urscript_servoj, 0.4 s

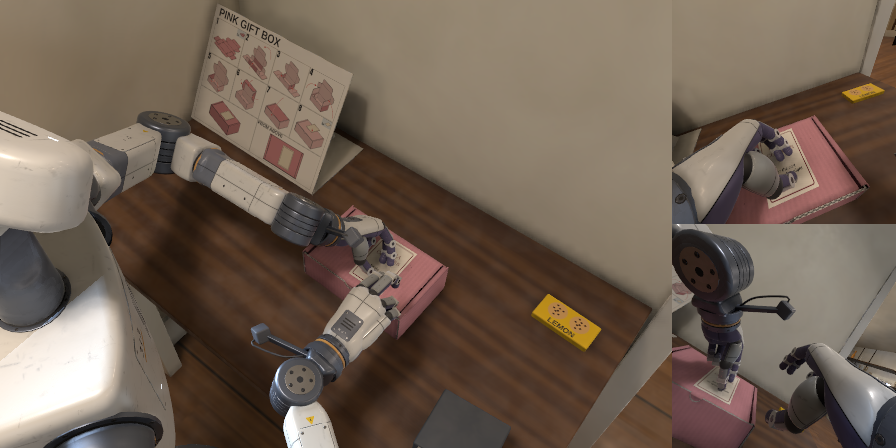R joints 38 32 -80 124 -36 -59 78, 480 40 933, 66 35 -67, 60 30 74, 62, tips 15 8 124, 24 85 125, 7 86 125, -10 40 66, -21 39 59. L joints 40 47 -63 118 16 -73 102, 539 155 850, 21 -36 -91, -89 -46 -2, 22, tips 15 -28 124, 24 -66 126, 7 -64 123, -10 -40 66, -21 -39 60. Torso joints 690. Base. Camera 209 -458 1866, 23 57 -79, 92 -38 -1
servoj([0.6632, 0.5574, -1.3879, 2.1719, -0.6263, -1.0265, 1.3658]) # right
rq_move(90) # right
set_thumb([0.015, 0.008, 0.124]) # right
set_index([0.024, 0.085, 0.125]) # right
set_middle([0.007, 0.086, 0.125]) # right
set_ring([-0.010, 0.040, 0.066]) # right
set_little([-0.021, 0.039, 0.059]) # right
servoj([0.6945, 0.8243, -1.0942, 2.0589, 0.2804, -1.2697, 1.7842]) # left
rq_move(197) # left
set_thumb([0.015, -0.028, 0.124]) # left
set_index([0.024, -0.066, 0.126]) # left
set_middle([0.007, -0.064, 0.123]) # left
set_ring([-0.010, -0.040, 0.066]) # left
set_little([-0.021, -0.039, 0.060]) # left
set_torso([0.690])
set_base([0.000, 0.000, 0.0000])

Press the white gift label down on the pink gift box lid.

servoj([0.6640, 0.5606, -1.3862, 2.1763, -0.6207, -1.0275, 1.3634]) # right
servoj([0.6845, 0.8186, -1.1023, 2.0377, 0.2932, -1.2568, 1.7835]) # left
rq_move(192) # left
set_thumb([0.015, -0.027, 0.124]) # left
set_index([0.024, -0.065, 0.126]) # left
set_middle([0.006, -0.068, 0.129]) # left
set_torso([0.689])
